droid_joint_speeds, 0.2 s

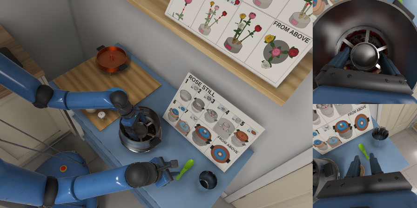R joints 18 9 106 14 -73 162, 612 -340 185, 69 1 -72, 1 -100 0, 30. L joints -28 22 78 8 -76 161, 578 -77 92, 30 -30 -91, -72 -69 -1, 90. Torso joints 754. Base. Camera 389 -522 1050, 28 47 -83, 90 -42 6

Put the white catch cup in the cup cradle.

[0.00, 0.00, 0.00, 0.00, 0.00, 0.00, 0.68, 0.00, 0.00, 0.00, 0.00, 0.00, 0.00, 0.04, 0.000, 0.000, 0.000, 0.00]
